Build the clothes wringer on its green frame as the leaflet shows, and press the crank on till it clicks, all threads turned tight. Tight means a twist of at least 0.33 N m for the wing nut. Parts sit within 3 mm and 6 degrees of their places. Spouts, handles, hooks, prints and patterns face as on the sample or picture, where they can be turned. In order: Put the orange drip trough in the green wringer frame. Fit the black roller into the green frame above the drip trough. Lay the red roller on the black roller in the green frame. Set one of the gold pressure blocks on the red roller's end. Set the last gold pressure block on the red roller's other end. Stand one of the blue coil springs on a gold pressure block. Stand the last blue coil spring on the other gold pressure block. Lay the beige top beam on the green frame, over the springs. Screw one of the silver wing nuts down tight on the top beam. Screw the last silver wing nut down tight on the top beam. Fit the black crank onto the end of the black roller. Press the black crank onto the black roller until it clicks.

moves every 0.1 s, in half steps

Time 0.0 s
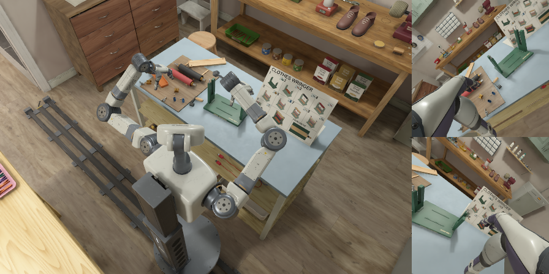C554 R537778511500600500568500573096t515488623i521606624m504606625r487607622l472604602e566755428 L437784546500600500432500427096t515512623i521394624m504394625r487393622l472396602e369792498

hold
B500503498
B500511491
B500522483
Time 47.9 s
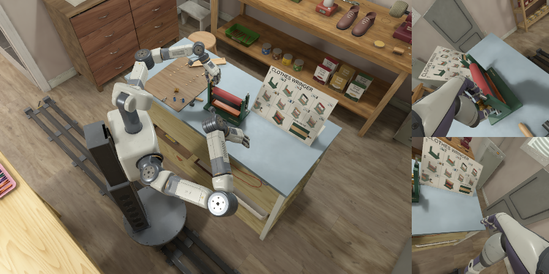C554 R527786445500600500598500521096t515488623i521606624m504606625r487607622l472604602e510763360 L503818580501600500420500560023t516473624i521435625m504435626r487441622l473439609e406781590

L500528500
L500520500e500500500
Le500496500
hold
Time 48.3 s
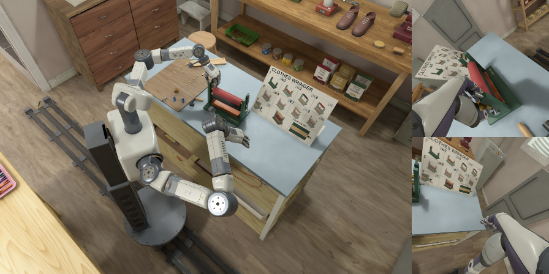C554 R527786445500600500598500521096t515488623i521606624m504606625r487607622l472604602e510763360 L503821580501600501420501560023t516474624i521436625m504436625r487442621l473439609e405782590

hold
hold
L500502500t500487497i500507498m500505498r500501500
L500500500t500496499i500502499m500502499r500501500
Lt500501500i500499500m500499500r500499500l500499500
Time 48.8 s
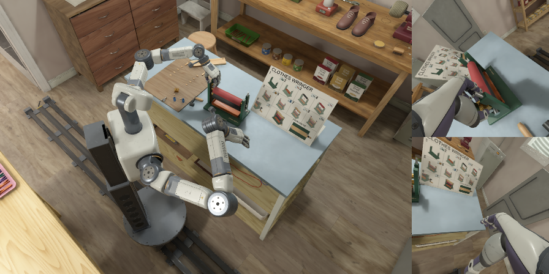C554 R527786445500600500598500521096t515488623i521606624m504606625r487607622l472604602e510763360 L503821580501600501420500560024t516474624i521435625m504436625r487442621l473439609e405782590

L500498500t500503500i500497500m500497500r500497500l500496500
L500484500t500504500i500495500m500495500r500495500l500494500
L500466500t499506500i500491500m500491500r500486500l500489500
L500440500t499504500m500493500r500487500l500489500
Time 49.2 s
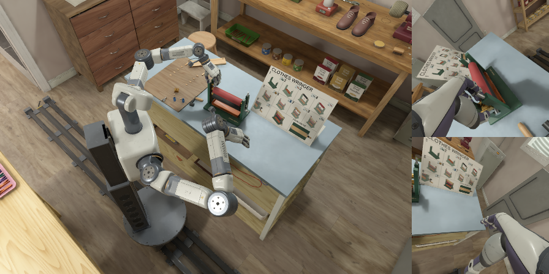C554 R527786445500600500598500521096t515488623i521606624m504606625r487607622l472604602e510763360 L503818581501600500420501560034t516479624i521430625m504430626r487435621l473432609e406781590

L497416501r500490500l500491500
L482396508500496500500
L457398517499490502500e472470500
L421442531499482502500t500499500e430486503
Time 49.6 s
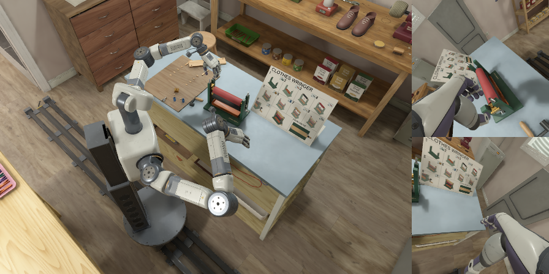C554 R527786445500600500598500521096t515488623i521606624m504606625r487607622l472604602e510763360 L500801582501600500419500558041t515481624i521426625m504426626r487426621l473424609e405777590

L395498543500474500500
L385548547500470500500
L389572547498468499500
L398586542497470501500
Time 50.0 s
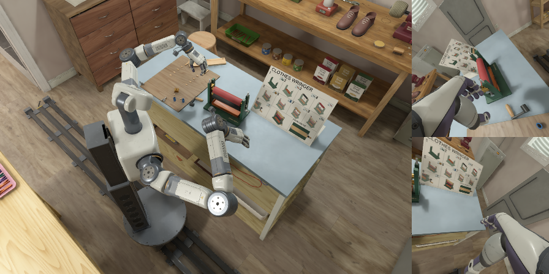C554 R527786445500600500598500521096t515488623i521606624m504606625r487607622l472604602e510763360 L480805590501600500409501542040t515480624i521426625m504426626r487426621l473424609e382781589

L401590539499470502500
L404592538499470502500
L404592538500470500500
L411590536500472500500
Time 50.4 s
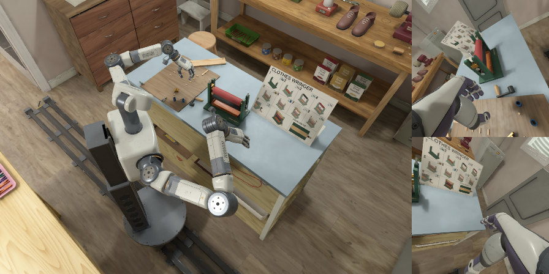C554 R527786445500600501598500521096t515488623i521606624m504606625r487607622l472604602e510763360 L461823598500600500403500523040t515480624i521426625m504426626r487426621l473424609e360785582

L419586533500476500500
Re500498500 L435578528500480500500e447508466
L449570521502484501500
L469556514502490501500
